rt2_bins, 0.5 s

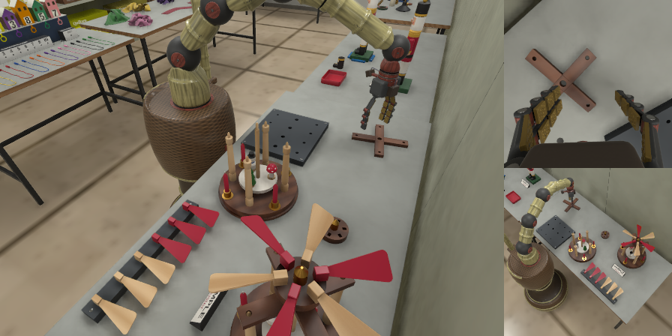R 743 221 95, 0 0 -100, -54 -84 1, 95. Base. Camera 814 -846 726, -38 65 -66, 87 48 -3

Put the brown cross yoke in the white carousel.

0 157 173 95 128 130 123 71 128 128 128
